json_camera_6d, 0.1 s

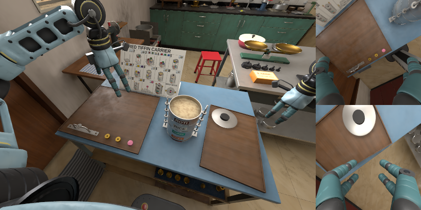R 498 40 510, 0 67 75, 81 -44 39, 49, tips 19 -32 131, 19 33 131, -19 32 131, -19 -32 131. L -171 -88 465, 0 67 75, 63 58 -51, 112, tips 19 86 119, 19 -86 119, -19 -86 119, -19 87 119. Base. Head 16 48. Camera 582, 0 -67 -75
{"right": {"position": [0.498, 0.040, 0.510], "rotation": [-0.590, -0.603, 0.537, 0.808, -0.439, 0.393], "gripper": 0.049, "thumb": [0.019, -0.032, 0.131], "index": [0.019, 0.033, 0.131], "middle": [-0.019, 0.032, 0.131], "ring": [-0.019, -0.032, 0.131]}, "left": {"position": [-0.171, -0.088, 0.465], "rotation": [0.773, -0.473, 0.422, 0.634, 0.577, -0.515], "gripper": 0.112, "thumb": [0.019, 0.086, 0.119], "index": [0.019, -0.086, 0.119], "middle": [-0.019, -0.086, 0.119], "ring": [-0.019, 0.087, 0.119]}, "base": [0.000, 0.000, 0.000], "head": [0.276, 0.839]}

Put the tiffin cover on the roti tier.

{"right": {"position": [0.500, 0.041, 0.511], "rotation": [-0.590, -0.604, 0.536, 0.807, -0.439, 0.394], "gripper": 0.049, "thumb": [0.019, -0.032, 0.131], "index": [0.019, 0.032, 0.131], "middle": [-0.019, 0.032, 0.131], "ring": [-0.019, -0.032, 0.131]}, "left": {"position": [-0.169, -0.088, 0.465], "rotation": [0.773, -0.473, 0.424, 0.635, 0.577, -0.513], "gripper": 0.112, "thumb": [0.019, 0.086, 0.119], "index": [0.019, -0.087, 0.119], "middle": [-0.019, -0.087, 0.118], "ring": [-0.019, 0.086, 0.119]}, "base": [0.003, -0.024, 0.060], "head": [0.275, 0.839]}
